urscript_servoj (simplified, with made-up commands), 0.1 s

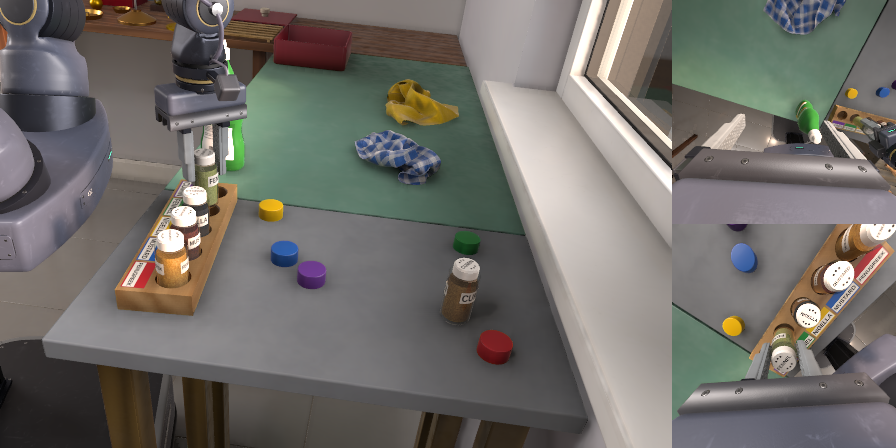R joints -27 21 -12 123 -21 45 92, 354 -143 898, 0 0 -100, -86 -50 0, 37. L joints -19 19 3 80 -20 89 23, 451 157 1111, 0 0 -100, 0 -100 0, 110. Torso joints 476. Base. Camera 415 -882 1259, 15 84 -52, 99 -13 8
right: servoj([-0.4751, 0.3596, -0.2170, 2.1400, -0.3750, 0.7787, 1.5981])
right: rq_move(170)
left: servoj([-0.3239, 0.3234, 0.0506, 1.3987, -0.3413, 1.5537, 0.4019])
left: rq_move(0)
set_torso([0.476])
set_base([0.000, 0.000, 0.0000])

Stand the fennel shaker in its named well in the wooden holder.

right: servoj([-0.4653, 0.3880, -0.2232, 2.1512, -0.3822, 0.7379, 1.5999])
right: rq_move(177)
set_base([0.000, 0.000, 0.0002])
